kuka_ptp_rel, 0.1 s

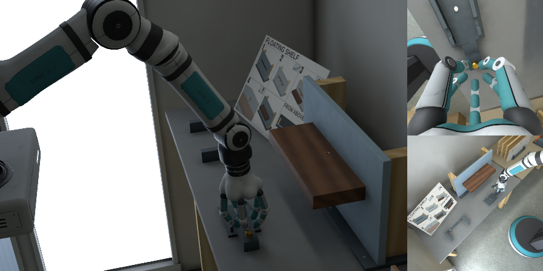R joints -14 58 90 -2 27 87, 629 141 84, 8 0 -100, 32 -95 2, 33, tips 0 -24 147, 23 -7 147, 14 20 146, -14 19 146, -23 -8 147. Torso joints 899. Base. Camera 364 -1113 1002, 12 88 -46, 98 -18 -9

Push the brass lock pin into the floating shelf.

PTP_REL {A1 0.11, A2 1.27, A3 -1.19, A4 0.51, A5 0.43, A6 -0.54}
GRIP(33.2)
